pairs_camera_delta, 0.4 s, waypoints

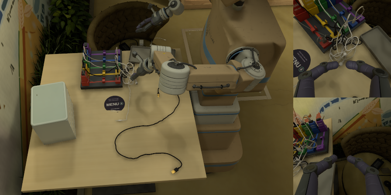R -44 -377 1510, -84 37 40, 7 -65 75, 22, tips 0 -20 146, 0 19 147. L -52 -121 1341, -41 13 90, 58 -72 37, 14, tips 0 16 130, 0 -15 131. Base. Camera 1124, 1 -57 -82

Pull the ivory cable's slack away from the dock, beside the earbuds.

R: position x=+0 y=+0 z=+0 rotation rx=+0.1 ry=+0.0 rz=+0.0 grip=+1 thumb thumb_x=+0 thumb_y=-1 thumb_z=+0 index index_x=+0 index_y=+0 index_z=+0 | L: position x=-18 y=-3 z=+8 rotation rx=-1.2 ry=-1.4 rz=+13.0 grip=+1 thumb thumb_x=+0 thumb_y=+0 thumb_z=+0 index index_x=+0 index_y=+0 index_z=+0 | base forward=+0 left=+0 turn_left=+0.0
